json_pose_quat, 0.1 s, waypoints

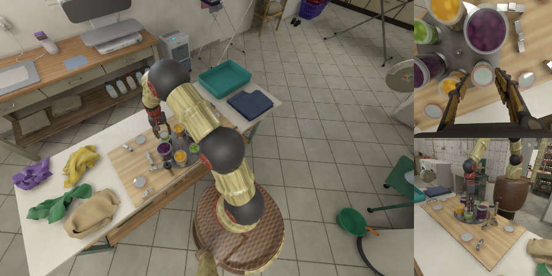R 654 37 130, -1 0 -100, 38 93 0, 62. Camera 36 151 1003, 42 -31 -85, -59 -80 0
{"arm": {"position": [0.654, 0.037, 0.130], "rotation": [0.004, -0.191, -0.982, 0.000], "gripper": 0.062}}

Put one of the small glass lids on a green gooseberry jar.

{"arm": {"position": [0.656, 0.036, 0.121], "rotation": [0.002, -0.193, -0.981, 0.003], "gripper": 0.052}}
